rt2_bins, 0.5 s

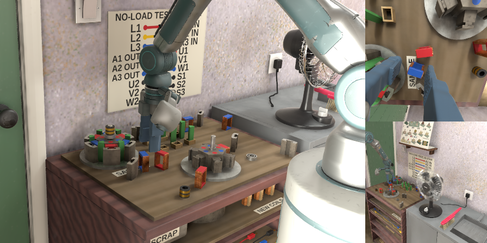R 586 -2 88, 1 0 -100, -91 41 -1, 50. Camera -204 929 604, 56 -75 -34, -79 -61 6

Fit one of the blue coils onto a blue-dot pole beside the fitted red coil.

0 129 129 104 126 128 115 113
